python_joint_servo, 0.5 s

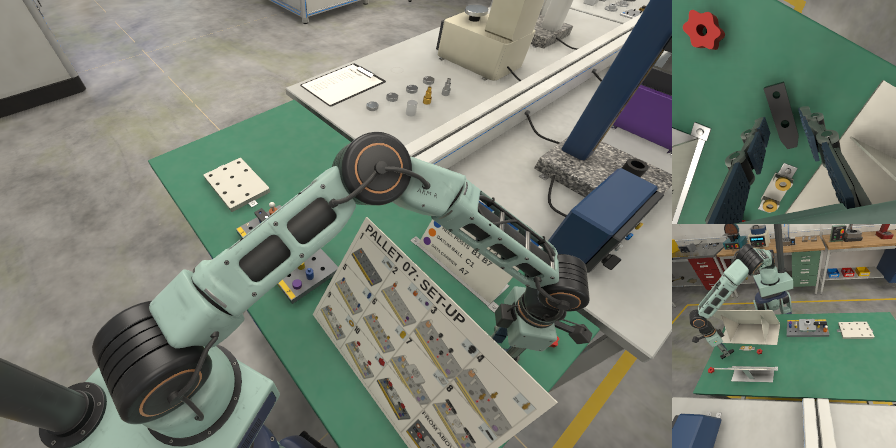R joints 20 67 -50 80 56 59 -9, 411 -448 899, 0 0 -100, -96 -28 0, 42. Torso joints 447. Base. Camera 11 -274 1655, 56 31 -77, 47 -88 -2
arm.servo_j([0.357, 1.175, -0.876, 1.389, 0.971, 1.031, -0.149])
arm.gripper.move(0.042)
torso.move(0.447)
base.move(0.000, 0.000, 0.000)

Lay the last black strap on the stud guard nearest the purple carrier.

arm.servo_j([0.365, 1.195, -0.861, 1.383, 0.981, 1.013, -0.145])
arm.gripper.move(0.002)
